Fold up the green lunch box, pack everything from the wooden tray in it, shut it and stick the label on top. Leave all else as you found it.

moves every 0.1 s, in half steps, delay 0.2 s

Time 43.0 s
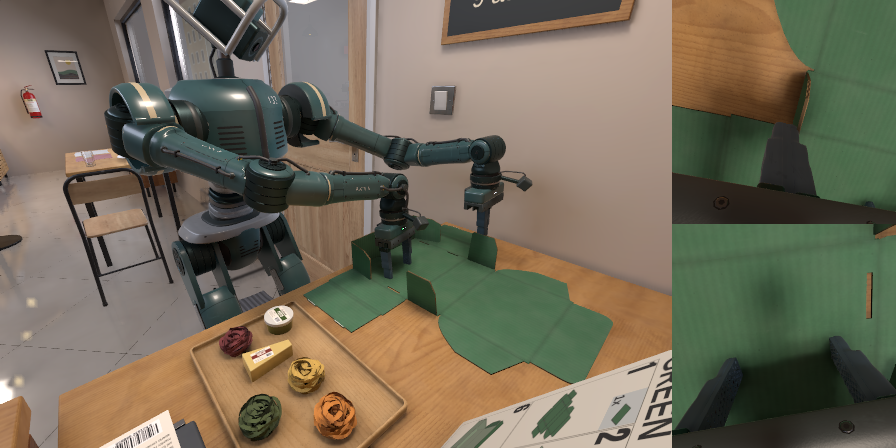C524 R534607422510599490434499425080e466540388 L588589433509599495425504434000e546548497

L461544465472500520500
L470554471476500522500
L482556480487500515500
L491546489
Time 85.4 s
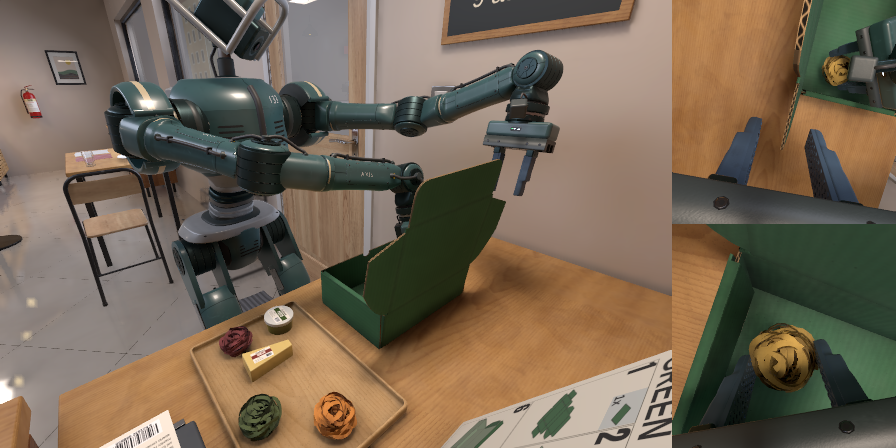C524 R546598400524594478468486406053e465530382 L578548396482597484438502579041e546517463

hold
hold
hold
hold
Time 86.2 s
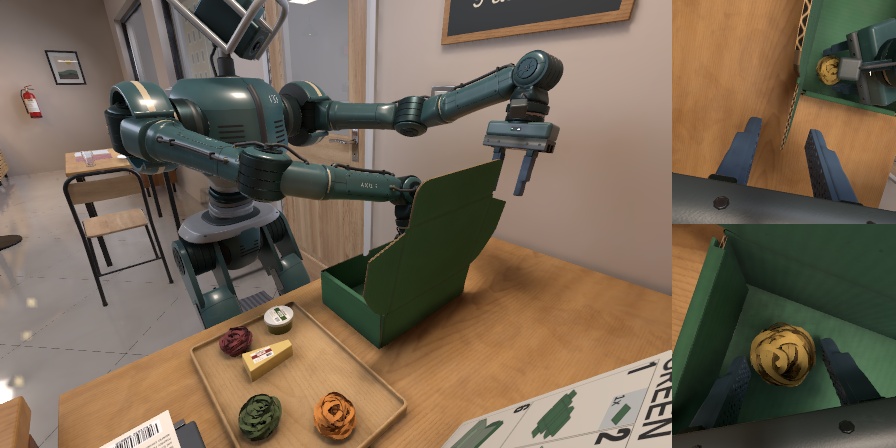C524 R546599400525594478468486406064e465530381 L578548396482597484438502579041e546517463

R453414482502504500500
R423444457504506500500e449462411
R403474438504508500500e432472402
R395492431504510500500e420484405
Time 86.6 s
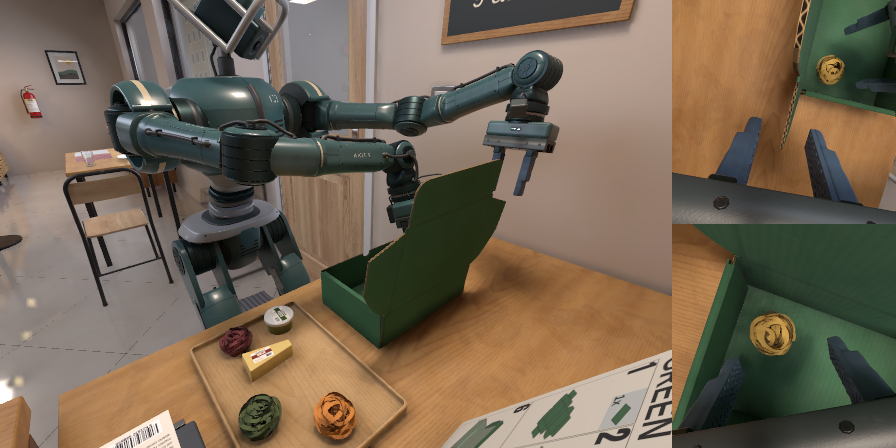C524 R539584398525594478466487407081e462523374 L578549397482597484438502579041e546517463

R394502429504510500500e407496410
R394504427504510500500e400500419
R394504427504510500500e396494429
R396504427504510500500
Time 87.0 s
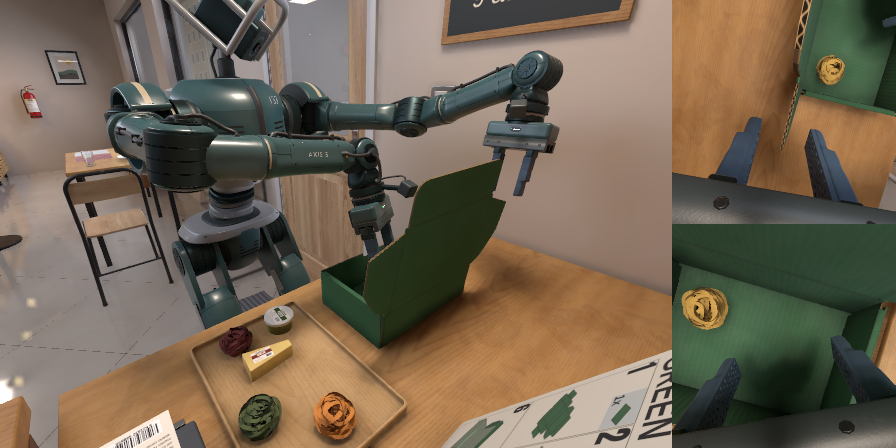C524 R517581383524595479460490409082e446519353 L578549397482597484438502579041e546517463

R400508421506510501500
R409508412506510501500
R424514401506512501500e388502470 L500500500
R439520392504514498500e401500482
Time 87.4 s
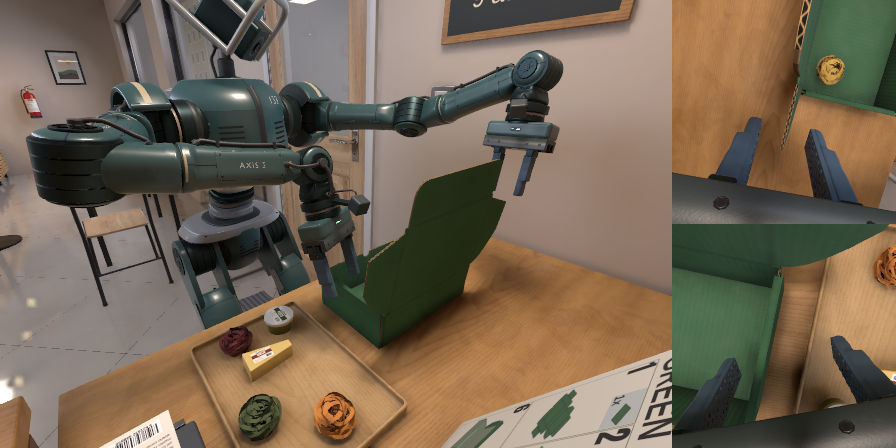C524 R496582367524595481454493412082e422518340 L578549396482597484438502579041e546517463

R459526386504514498500
R480528382506514499500
R515530389506512499500
R542530403504510500500
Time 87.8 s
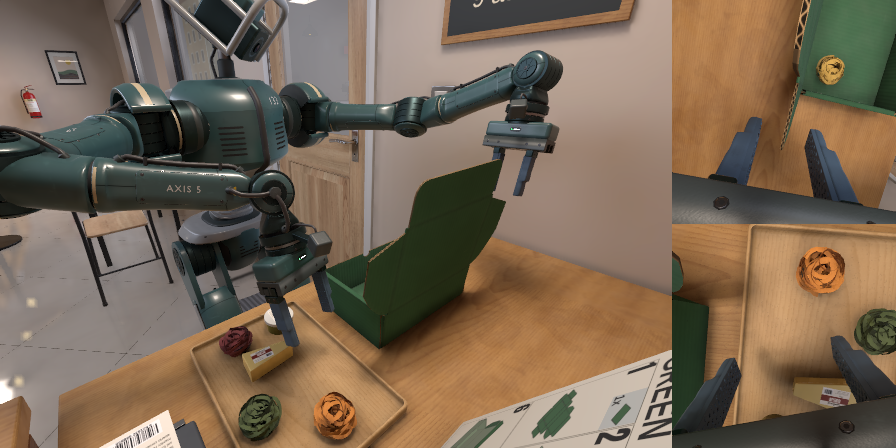C524 R485587341523596483444498417082e400520335 L578549397482597484438502579041e546517463

R548524430502508500500
R538516453
R520508478e522500504
hold
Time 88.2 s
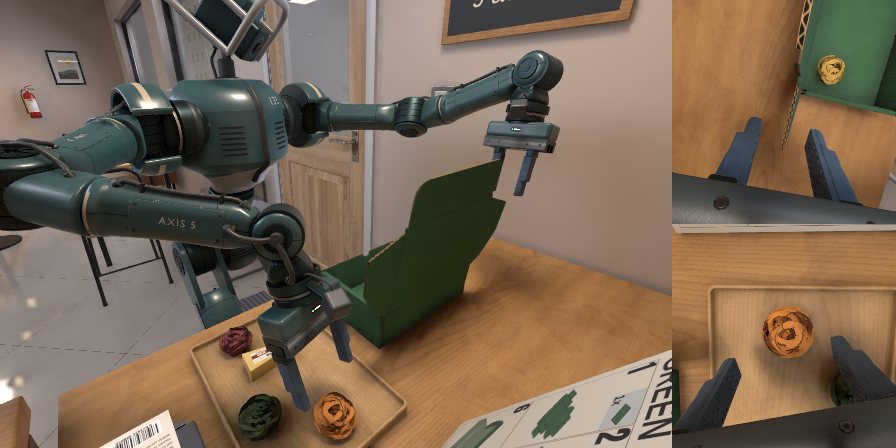C524 R492592325522596484440500420082e405523336 L578549396482597484438502579041e546517463

R502500500
hold
hold
hold
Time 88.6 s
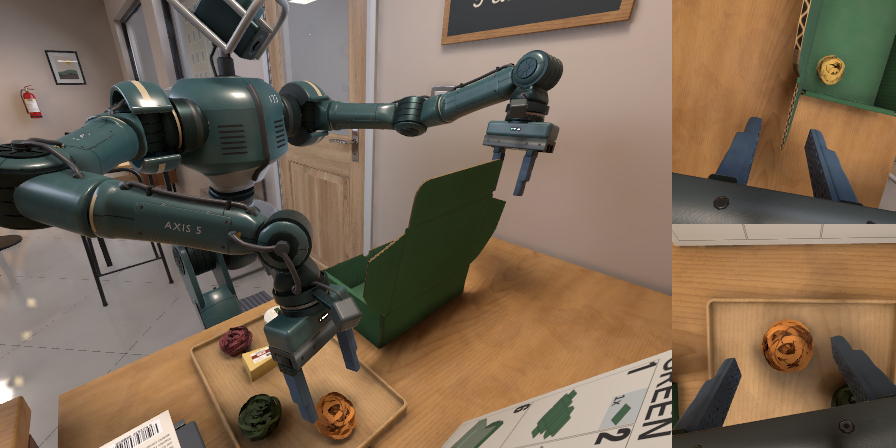C524 R494593324522596484440500420082e408523336 L578549396482597484438502579041e546517463

R502512500
R502526498500500500481
R500540498
R500542500
R502538500
